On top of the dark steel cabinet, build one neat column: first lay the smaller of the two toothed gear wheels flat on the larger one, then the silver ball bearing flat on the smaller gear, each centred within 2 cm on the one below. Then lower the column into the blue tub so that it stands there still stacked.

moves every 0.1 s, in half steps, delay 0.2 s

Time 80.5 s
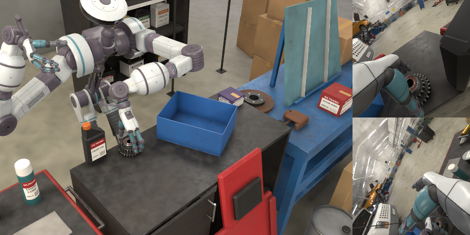C537 R383674596600504496495525403119t521486652i530630654m506630655e294772609 L451787590498600497438501578119t521514652i530372654m505369654e528721683

L500520500
L500508500
hold
hold
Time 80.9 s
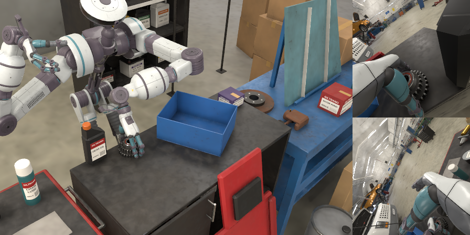C537 R383674596600504496495525403119t521486652i530630654m506630655e294772609 L451792590498600497438501578119t521514652i530372654m505369654e528724682

hold
L503504501
L502508499
L500512500
L500512500499500498500
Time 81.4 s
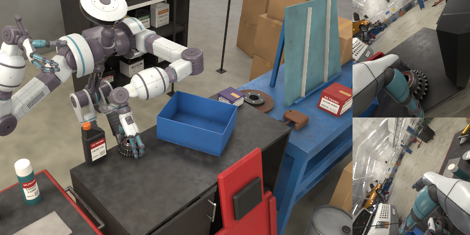C537 R383674596600504496495525403119t521486652i530630654m506630655e294772609 L451793590498600497438501578119t521514652i530372654m505369654e528724682

L501512502
L500500500500500500500
hold
Li500498499
